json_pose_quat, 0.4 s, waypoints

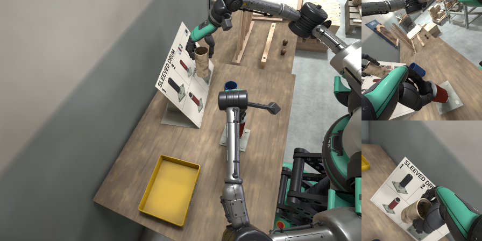R 635 -182 267, -1 1 -100, 94 34 0, 48, tips 15 14 124, 20 78 125, 4 76 125, -12 70 122, -28 72 109. L 438 -16 182, 1 0 -100, -9 100 0, 32, tips 25 -23 124, 18 -72 126, 4 -68 125, -13 -63 121, -28 -65 110. Base. Camera 382 411 775, 33 -46 -82, -90 -40 -14
{"right": {"position": [0.635, -0.182, 0.267], "rotation": [0.004, -0.576, -0.817, -0.001], "gripper": 0.048, "thumb": [0.015, 0.014, 0.124], "index": [0.020, 0.078, 0.125], "middle": [0.004, 0.076, 0.125], "ring": [-0.012, 0.070, 0.122], "little": [-0.028, 0.072, 0.109]}, "left": {"position": [0.438, -0.016, 0.182], "rotation": [0.007, -0.043, 0.999, -0.001], "gripper": 0.032, "thumb": [0.025, -0.023, 0.124], "index": [0.018, -0.072, 0.126], "middle": [0.004, -0.068, 0.125], "ring": [-0.013, -0.063, 0.121], "little": [-0.028, -0.065, 0.110]}, "base": [0.000, 0.000, 0.000]}

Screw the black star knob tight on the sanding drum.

{"right": {"position": [0.634, -0.181, 0.267], "gripper": 0.033, "thumb": [0.015, 0.036, 0.121], "index": [0.020, 0.063, 0.123], "middle": [0.004, 0.068, 0.123]}, "left": {"position": [0.435, -0.015, 0.185], "rotation": [0.003, -0.067, 0.998, -0.002], "gripper": 0.036, "thumb": [0.026, -0.021, 0.124], "index": [0.018, -0.074, 0.126], "middle": [0.004, -0.071, 0.125], "ring": [-0.013, -0.066, 0.121], "little": [-0.028, -0.068, 0.110]}}
